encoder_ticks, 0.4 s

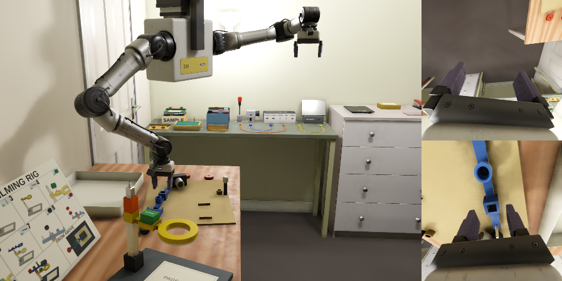R joints 2 65 -70 117 24 -57 129, 168 -328 71, 0 0 -100, -88 -47 0, 53. L joints 103 53 -87 101 -79 97 -26, 522 280 592, 4 -7 -100, -97 -25 -2, 94. Torso joints 736. Base. Camera 1199 -1383 691, -57 77 -28, 81 59 0
2067,2782,1255,3380,2322,1405,3513,53,3223,2646,1057,3194,1152,3153,1753,94,736,0,0,2048

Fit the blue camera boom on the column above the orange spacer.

2058,2730,1253,3286,2310,1448,3491,53,3223,2646,1057,3194,1152,3153,1753,94,736,0,0,2048
